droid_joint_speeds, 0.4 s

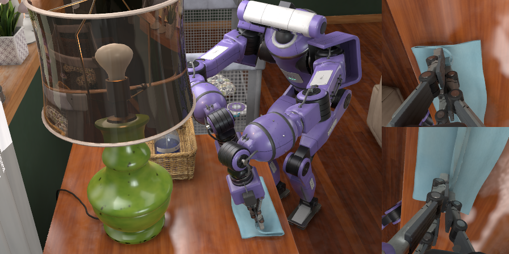R joints 128 30 -73 63 103 -87 13, 663 164 682, -24 22 -95, 69 -64 -32, 3. L joints 130 52 -91 38 95 -100 61, 787 305 685, -23 20 -95, 70 -64 -31, 0. Torso joints 144. Camera 1663 843 1652, -63 -57 -54, -66 75 -2

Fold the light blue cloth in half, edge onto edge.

[-0.05, 0.01, 0.02, -0.08, 0.02, 0.02, -0.12, 0.95, -0.03, -0.28, -0.02, -0.48, -0.04, -0.04, -0.21, 1.00, 0.001]
